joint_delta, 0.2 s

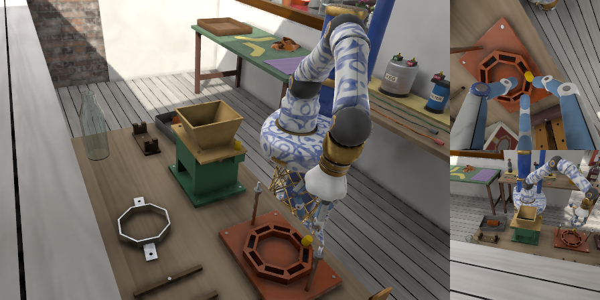R joints -43 41 -14 74 4 69 -64, 522 289 125, 1 -10 -100, -7 99 -10, 30, tips 0 -23 147, 20 11 147, -19 11 146. Torso joints 442. Camera 1100 464 663, -66 -51 -55, -64 77 6

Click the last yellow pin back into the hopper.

R506521515484496492464499t500500500i499500500m500500499
